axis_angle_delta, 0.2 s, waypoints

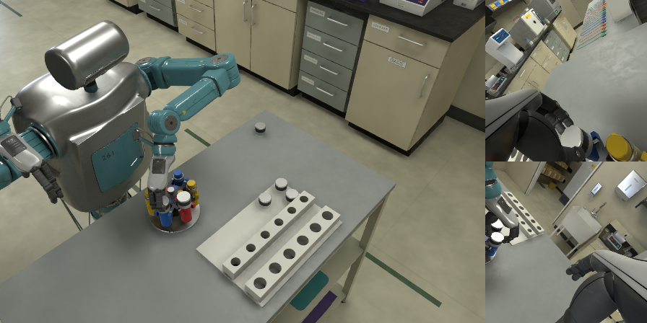R 299 -314 322, 0 0 -100, 100 -1 0, 96, tips 15 -12 123, 21 106 124, 4 106 125. L 437 -93 142, 1 0 -100, -52 85 -1, 32, tips 16 -23 124, 22 -70 125, 4 -70 125. Base. Camera 1035 -568 1016, -40 59 -70, 83 56 1

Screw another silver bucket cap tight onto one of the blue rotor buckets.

right position: 0.0 0.0 0.0; thumb: 0.0 0.0 0.0; index: 0.0 0.0 0.0
left position: 0.1 0.0 -0.1; rotation: -0.01 0.00 -1.00 23.3; gripper: 1.7; thumb: 0.1 -2.1 -0.6; index: -0.1 1.2 -0.3; middle: 0.0 0.8 -0.2
base: 0.0 0.0 0.0
